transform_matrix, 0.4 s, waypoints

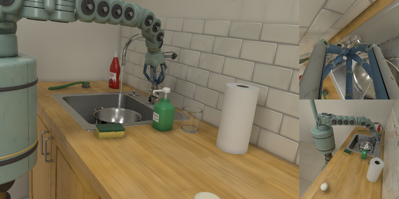R 673 -381 306, 57 -1 -82, -60 68 -43, 3, tips 0 -10 190, 6 -2 190, 3 4 189, -5 6 190, -12 -4 191. Camera -685 -638 571, 95 20 -25, 23 -97 10
matrix: -0.563 -0.596 0.573 0.673 -0.734 0.679 -0.015 -0.381 -0.380 -0.428 -0.820 0.306; gripper: 0.003; thumb: 0.000 -0.010 0.190; index: 0.006 -0.002 0.190; middle: 0.003 0.004 0.189; ring: -0.005 0.006 0.190; little: -0.012 -0.004 0.191

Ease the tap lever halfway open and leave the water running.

matrix: -0.561 -0.599 0.571 0.672 -0.733 0.680 -0.008 -0.379 -0.384 -0.423 -0.821 0.306; gripper: 0.047; thumb: 0.000 0.019 0.175; index: -0.037 0.012 0.161; middle: -0.022 -0.029 0.163; ring: 0.016 -0.030 0.165; little: 0.037 0.009 0.158
